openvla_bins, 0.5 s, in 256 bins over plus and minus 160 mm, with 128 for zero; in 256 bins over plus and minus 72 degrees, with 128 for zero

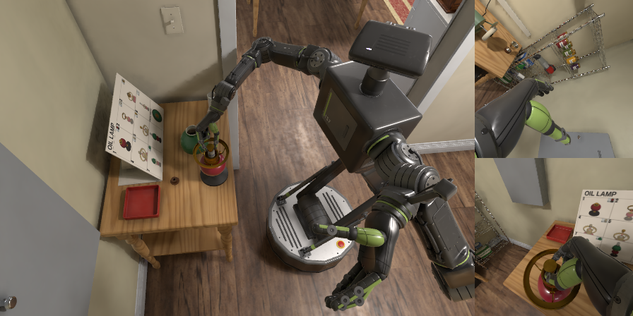R -108 -43 1215, 19 94 29, -97 23 -11, 11, tips 16 28 124, 16 62 126, 7 45 62, -11 43 56, -22 42 51. L 146 173 501, -98 16 -12, -18 -97 18, 96, tips 15 12 123, 21 -106 124, 4 -106 125, -13 -107 122, -28 -104 102. Base. Camera 1195, -2 -55 -84

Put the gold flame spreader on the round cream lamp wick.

128 130 131 128 128 128 60 127 112 130 127 146 130 128 128 130 128 127 130 128 128 129 128 128 128 128 128 128 255 128 128 128 128 128 128 128 128 128 128 128 128 128 128 128 128 128 128
